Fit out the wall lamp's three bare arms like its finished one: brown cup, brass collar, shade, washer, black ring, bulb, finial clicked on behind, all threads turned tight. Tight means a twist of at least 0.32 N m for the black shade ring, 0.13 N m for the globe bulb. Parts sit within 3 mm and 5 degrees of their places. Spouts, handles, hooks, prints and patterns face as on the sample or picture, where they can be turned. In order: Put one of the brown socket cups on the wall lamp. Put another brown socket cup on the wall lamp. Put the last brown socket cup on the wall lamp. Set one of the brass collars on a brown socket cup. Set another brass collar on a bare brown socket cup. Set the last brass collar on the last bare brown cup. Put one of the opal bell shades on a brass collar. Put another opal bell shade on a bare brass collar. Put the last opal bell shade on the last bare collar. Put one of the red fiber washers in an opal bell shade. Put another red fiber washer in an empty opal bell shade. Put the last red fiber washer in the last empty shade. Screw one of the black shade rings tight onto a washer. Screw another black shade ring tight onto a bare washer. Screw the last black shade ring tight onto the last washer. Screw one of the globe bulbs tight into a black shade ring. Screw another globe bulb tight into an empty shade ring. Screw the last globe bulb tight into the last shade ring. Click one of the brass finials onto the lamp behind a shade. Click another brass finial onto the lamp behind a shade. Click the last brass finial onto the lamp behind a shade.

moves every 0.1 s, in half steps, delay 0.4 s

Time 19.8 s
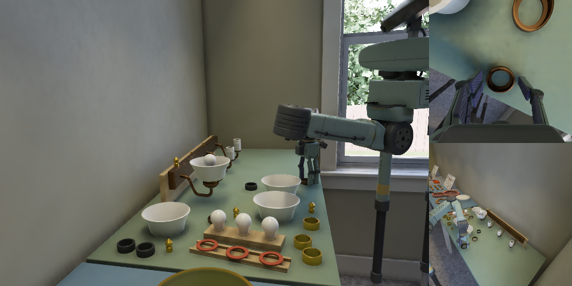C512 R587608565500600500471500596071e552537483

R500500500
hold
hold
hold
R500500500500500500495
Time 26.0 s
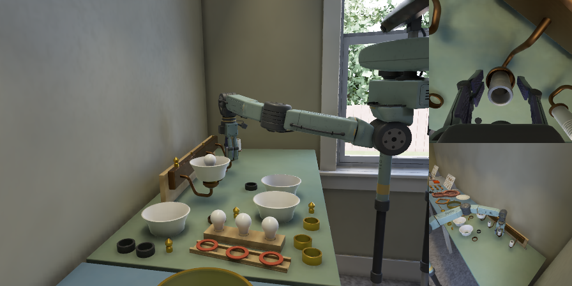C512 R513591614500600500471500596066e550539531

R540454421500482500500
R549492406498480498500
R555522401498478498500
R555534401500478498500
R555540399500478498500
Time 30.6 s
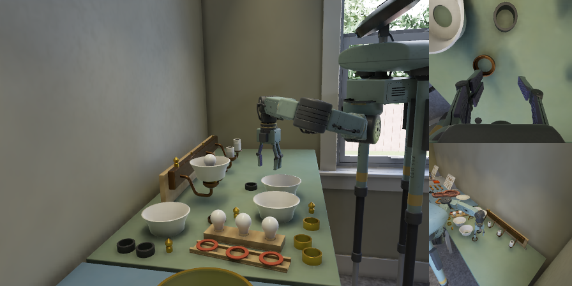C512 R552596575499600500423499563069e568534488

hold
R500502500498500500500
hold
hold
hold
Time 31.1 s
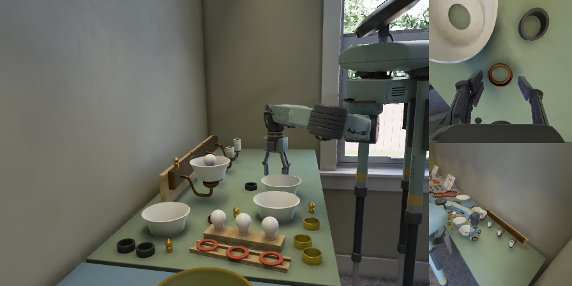C512 R556602568500600501419499559069e577538479

hold
R502512500
R502526500
R502534500
R500530500
R500518500
hold
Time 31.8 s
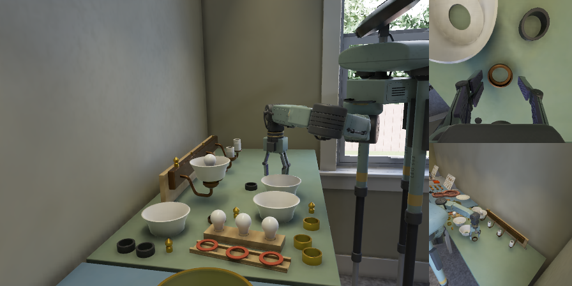C512 R556603568500600500419500559069e576538480

hold
R500500500500500500482
hold
hold
hold
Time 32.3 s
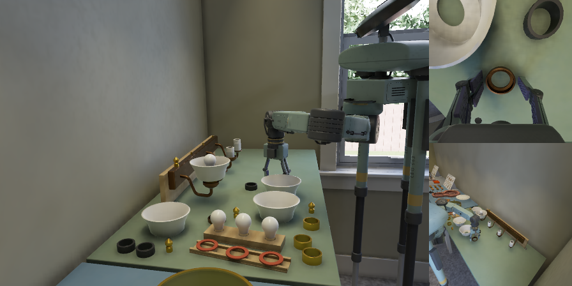C512 R557609568500600500419500559069e576540480

hold
hold
hold
hold
R497488503
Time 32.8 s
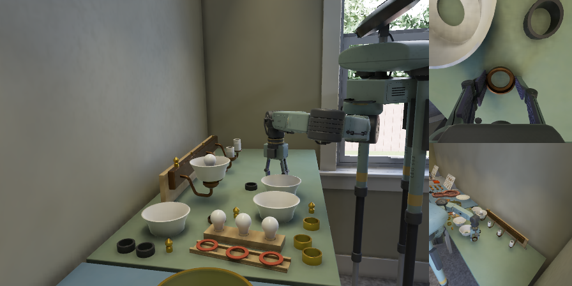C512 R557609568500600500419500559057e576540480

R495474511
R489456532
R482446553
R473440576
R468446587
R465450595
R464454597
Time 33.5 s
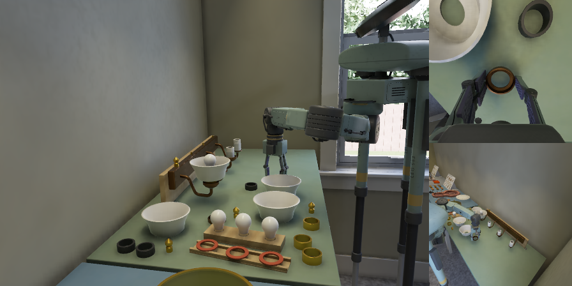C512 R555604570500600500419500559056e574538482

R466458597
R466460599
R464462599
R464462599
R464462597
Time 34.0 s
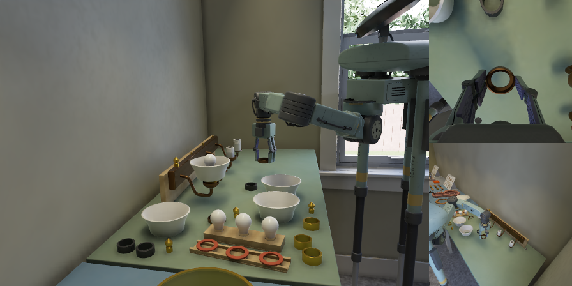C512 R547590592500600499419501559056e559529503

R464462599
R464466600
R464468600
R464472599
R461476602
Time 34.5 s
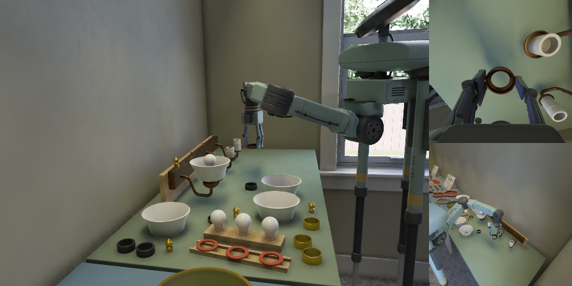C512 R538580617501600499419501559056e550525529

R463492594
R467504585
R479518557
R488522526
R494516507
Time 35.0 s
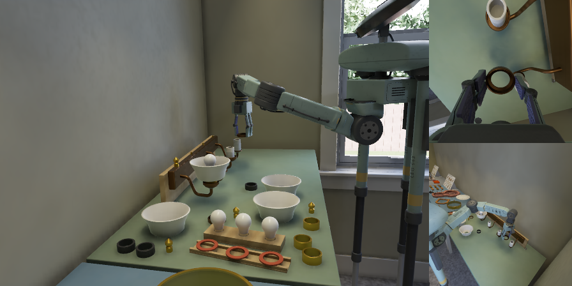C512 R529572643501600499419501559056e548524556

R498508502
hold
hold
hold
hold
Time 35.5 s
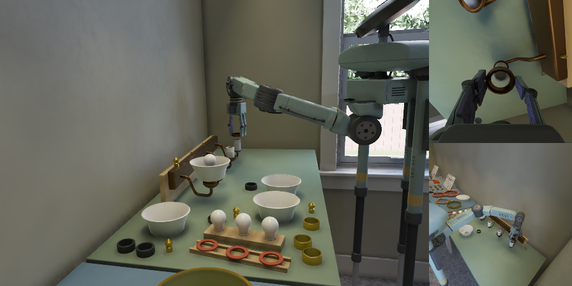C512 R525575656500600500419500559056e550527571

hold
R498510500
R496518499
R498524500
R500524500
R500530500
R500540500
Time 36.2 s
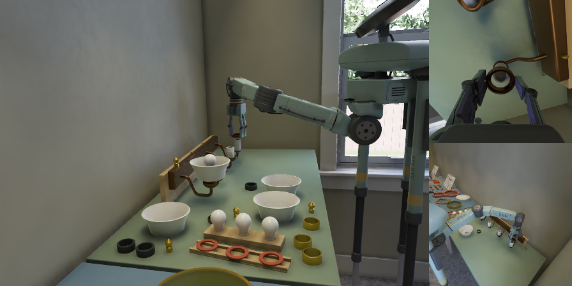C512 R524577656500600500419500559056e550527570

R500550500
R500552500
R500544498
R500528500
R498512500
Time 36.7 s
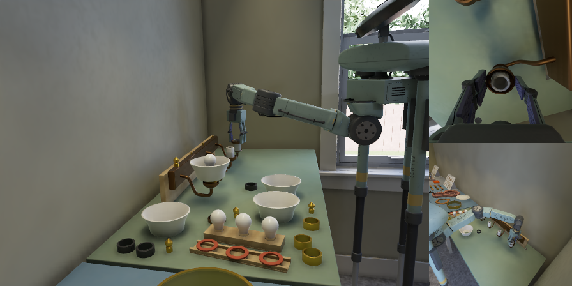C512 R524585656500600500419500559056e548531570

R500504500
hold
hold
R500502500500500500510
hold
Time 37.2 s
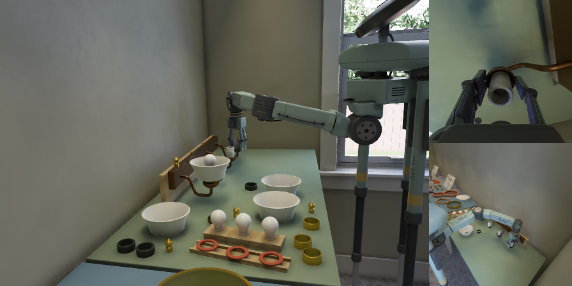C512 R524593656500600500419500559056e547535569

hold
hold
hold
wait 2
R500500500
hold
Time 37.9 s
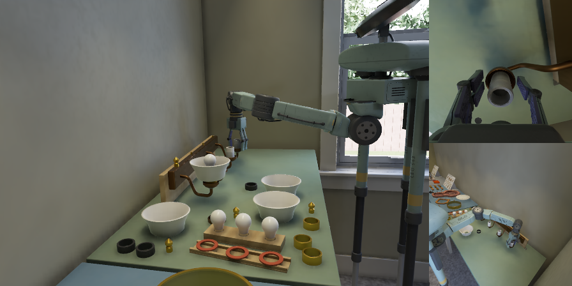C512 R524593656500600500419500559066e547535569

hold
R500488500
R500470500
R499440496
R497420485
R491420455
R486434423500502500503
R483456400
R481470391500502500500
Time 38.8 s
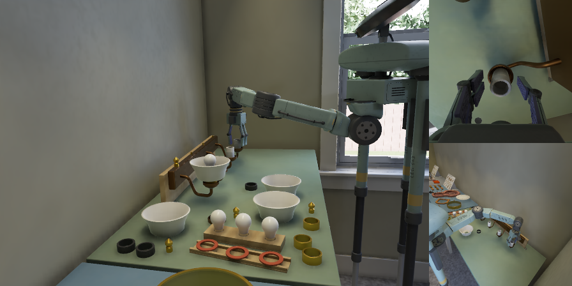C512 R524585656500600500419500559066e548532569

R482482387
R480486385500504498500
R480488385
R480488385
R480488387498502500500
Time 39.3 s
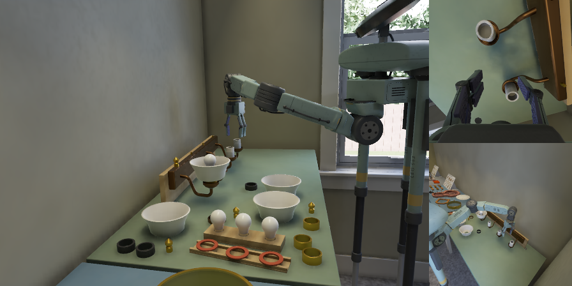C512 R520572634499600500420499560069e548524551

R479488389
R479488389498504500500
R480488387
R482488387
R482488387498502500500
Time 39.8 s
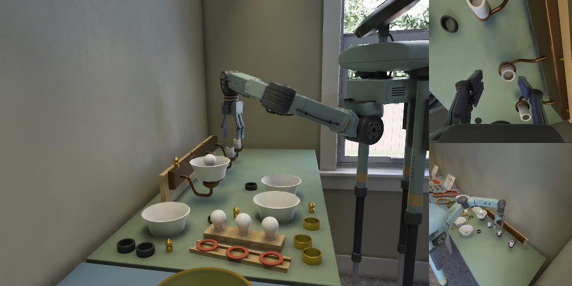C512 R515568605500600501421499562069e551523526

R481488389
R481486389498502500500
R479486389500502500500
R481488389500502500500
R480488387498502500500
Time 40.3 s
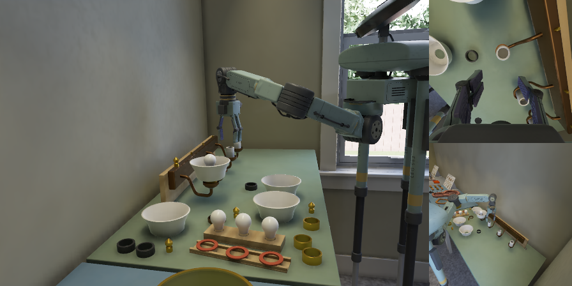C512 R510565576500600500423499564069e560524505

R480488387498502500500
R479488389498504500500
R480488387
R481490389500502500500
R480492387500502500500
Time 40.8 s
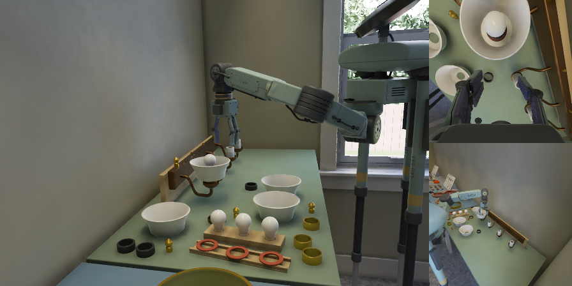C512 R505562547500600500424500565069e570526491

R479504389
R481518391498502500500e526490483
R484538398e529494482
R484554404498502502500
R485576421
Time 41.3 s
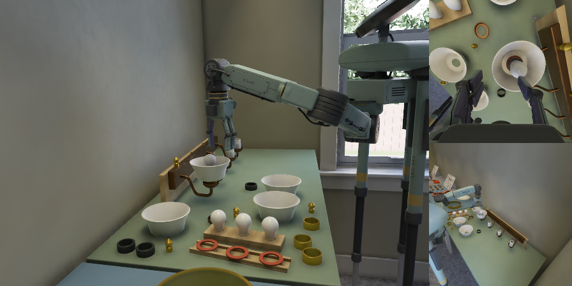C512 R500559518500600501426499567069e577528482

R488592434500502500500
R492602453
R493608466
R496606481
R498594489
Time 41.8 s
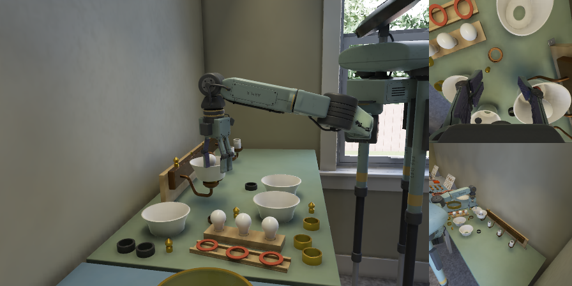C512 R496573494500600500427500568069e582531477

R499568496
R500542498
R500520500
R500508500
hold
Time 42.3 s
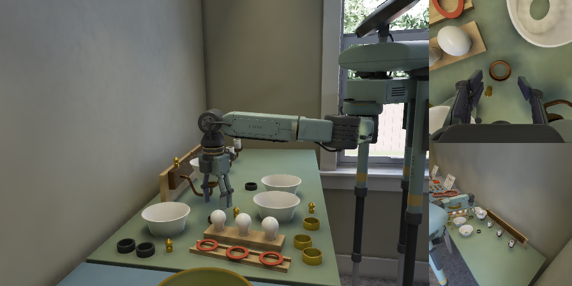C512 R495598488500600501427500568069e584544473

hold
hold
hold
hold
R500512500
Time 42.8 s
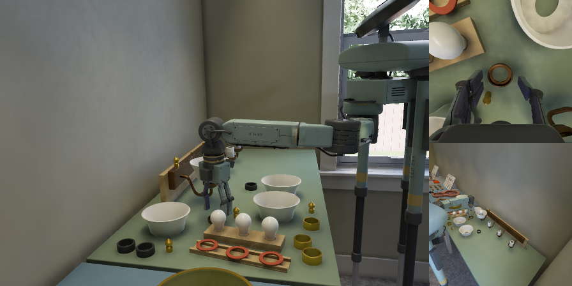C512 R495602488500600500427500568069e584547472

R500526498
R500534498
R500530500
hold
R500506500
hold
R500500500500500500482
hold
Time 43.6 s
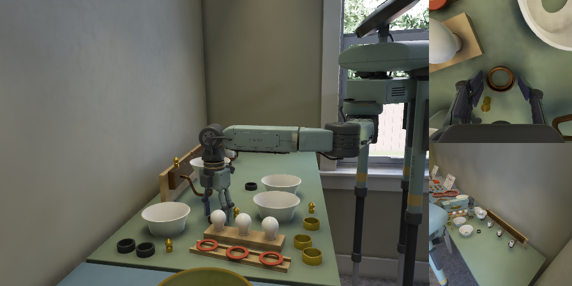C512 R495608487500600500427500568069e584550472

hold
hold
hold
hold
hold
R500500500500500500495
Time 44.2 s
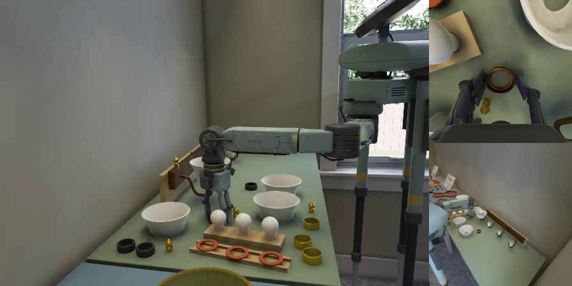C512 R495609487500600500427500568059e584550472

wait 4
R500486500
R502466500
R502434502
R501410506
R499392514
R502386521
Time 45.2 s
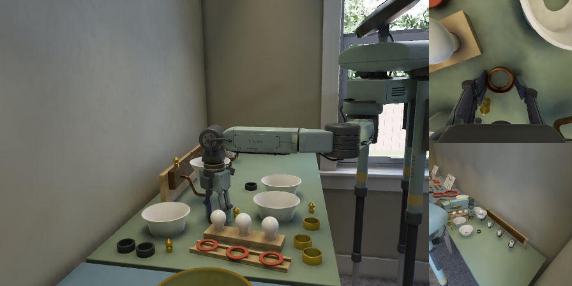C512 R495608487500600500427500568056e584550472

R503386531
R503388542
R505398561
R506412575
R507430590
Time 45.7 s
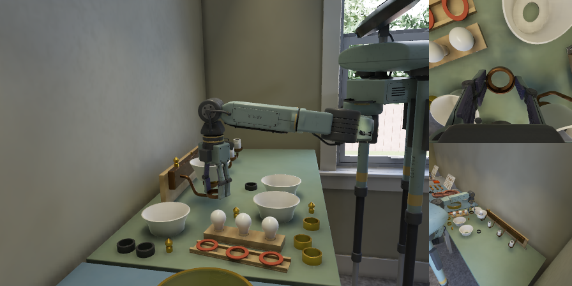C512 R495585490500600500427500568056e583538474

R508450602
R508472612
R510490615
R509504617
R511512619
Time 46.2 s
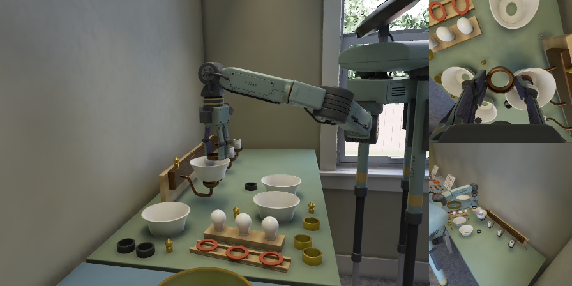C512 R497561506500600500427500568056e580525481

R511518617
R511522619
R510530615
R508538610
R508550596
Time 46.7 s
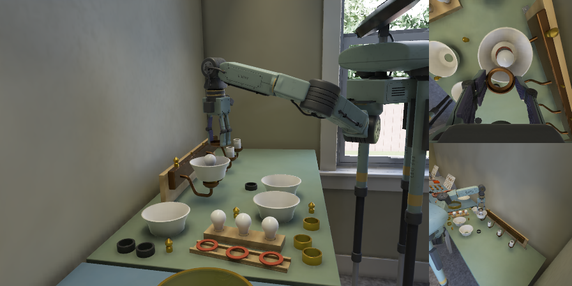C512 R499558536500600500427500568056e573522490

R505556579
R503552550
R502536521
R501520504
R502508500
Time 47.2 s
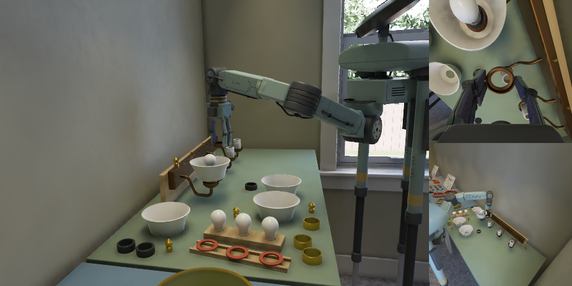C512 R502567564500600500427500568056e563524500

R500502500
hold
hold
hold
hold
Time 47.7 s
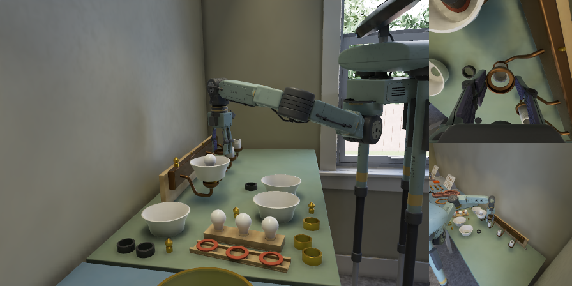C512 R502575571500600500427500568056e560527502

R500508500
R500518500
R500524500
R498524500
R500530500
R500538500
R500548500
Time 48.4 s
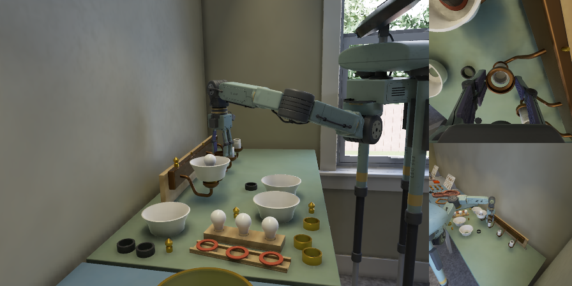C512 R502578571500600500427500568056e560528502

R500552500
R500544500
R500528500
R500514500
hold
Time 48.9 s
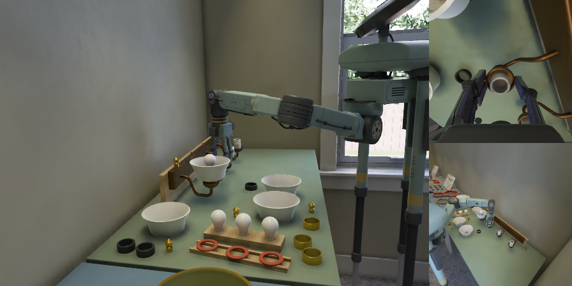C512 R502587571500600500427500568056e559532501

R500502500
hold
R500502500500500500510
hold
hold
hold
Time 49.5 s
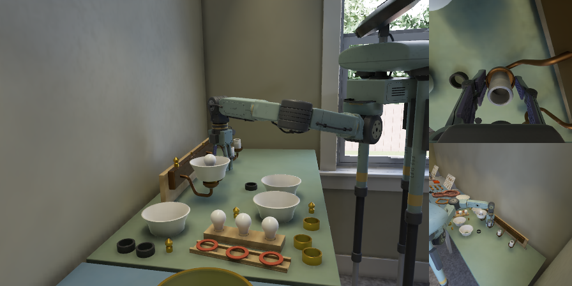C512 R502592571500600500427500568056e558535500

hold
hold
R500486498
R500468498
R502440492
R506418483
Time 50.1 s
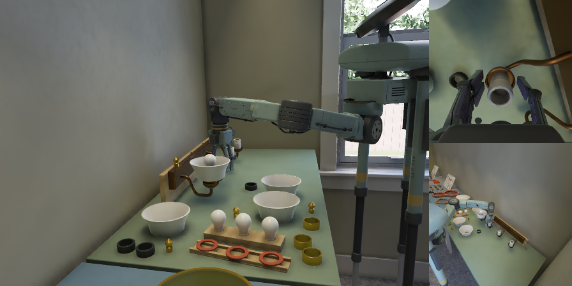C512 R502593571500600500427500568066e558535500

R512404466500498500500
R518406447500498500492
R525424426500496500500
R530442410498496500500
R535466399498494500500
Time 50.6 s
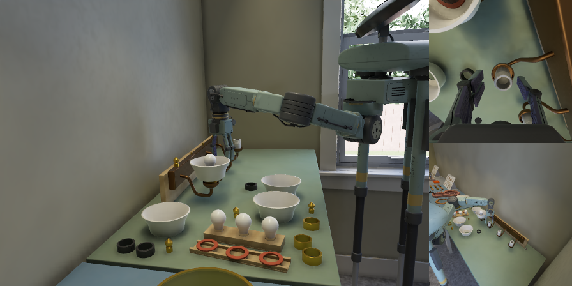C512 R503579569500600500427500568066e560530500

R536484393500494500500
R539500390500494498500
R538508392500494498500
R536514391498494498500
R536516391498494500500
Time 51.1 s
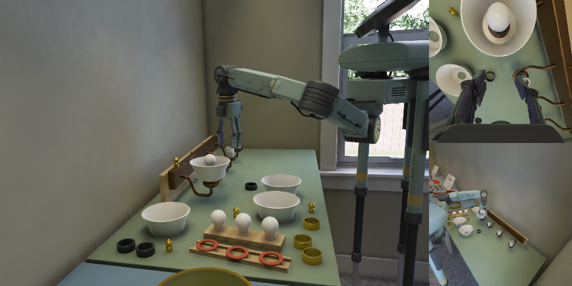C512 R510564547499600500424499565058e573523489

R536518391498494500500
R539518390500494500500
R538516392500494498500
R537516389e574510471
R536516391498494500500e578486482
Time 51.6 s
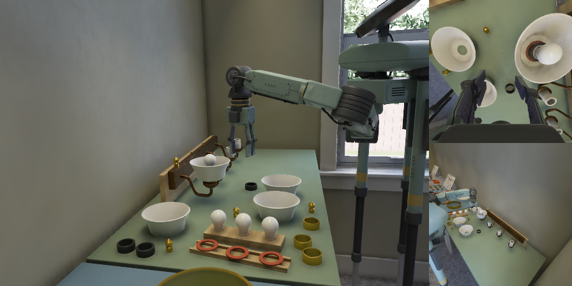C512 R520566520499600500421500561058e591527473

R536518391498494500500e575486486
R538516392498494500500e569498486
R536516393500494500500
R536516391500494500500
R536518391500494500500
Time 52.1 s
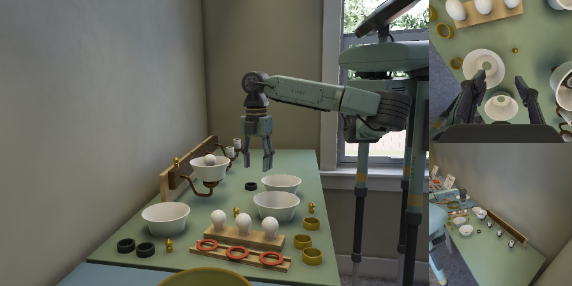C512 R529571492500600500418500557058e611530464

R537520396498494500500
R538524394498494500500
R535528395498494500500
R533536397
R532546403498496500500
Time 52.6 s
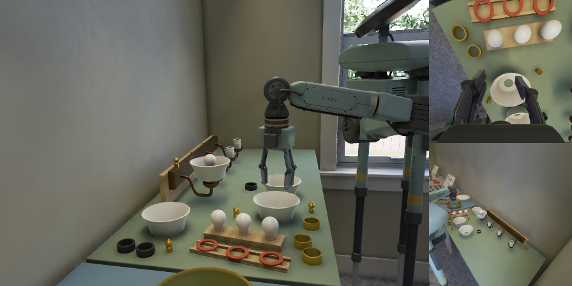C512 R539575464500600501415499553058e626533461

R530558410498494500500
R527572426
R517576449
R508562473
R503542488500498502500
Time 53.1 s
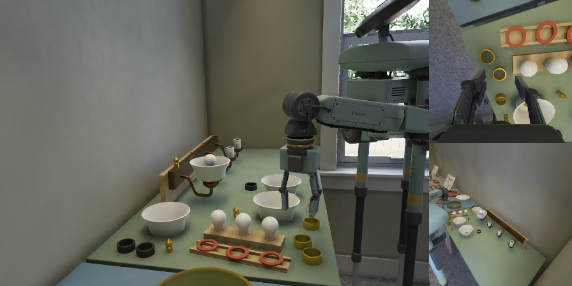C512 R548584438500600500413500549058e633539460

R500520498
R500508500
hold
hold
hold
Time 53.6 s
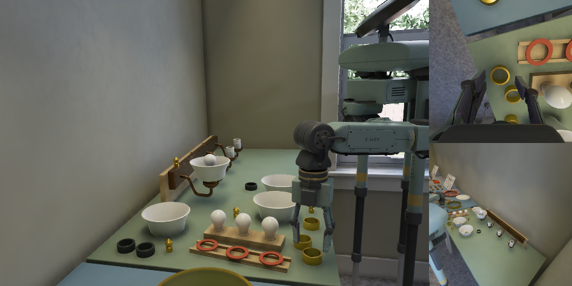C512 R551599428500600500412499547058e636547458

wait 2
R502514502
R503528503
R503536503
R502530500
R500520500
hold
